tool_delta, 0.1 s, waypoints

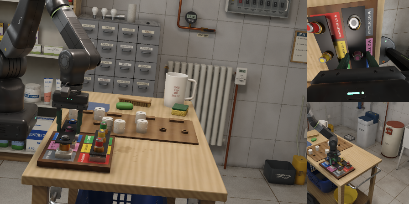R -222 516 1587, 0 100 0, -100 0 -2, 51. Base. Camera 1447, 3 24 97, 99 -10 0

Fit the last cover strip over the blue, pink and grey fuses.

R500500504500500499490 B500500500
